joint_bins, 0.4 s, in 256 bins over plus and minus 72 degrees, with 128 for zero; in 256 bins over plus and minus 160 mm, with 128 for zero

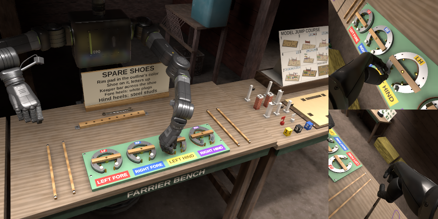R joints 90 66 -72 92 87 -71 6, 524 -357 301, 0 1 -100, 94 35 0, 10, tips 17 29 106, 17 65 108, 7 43 74, -10 40 66, -22 39 59. L joints 72 16 -72 43 83 -80 -72, 582 164 53, 4 38 -93, 9 92 38, 5, tips 15 -36 125, 24 -57 126, 6 -55 125, -10 -43 56, -22 -42 51. Torso joints 380. Base. Camera 1366 -294 920, -72 37 -59, 41 91 7

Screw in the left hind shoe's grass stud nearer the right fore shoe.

128 128 128 128 128 128 128 26 128 128 128 128 128 128 128 128 128 128 128 128 128 128 128 133 121 117 118 133 111 43 0 128 129 128 128 128 128 128 127 128 128 128 128 128 128 128 127 128 128 128
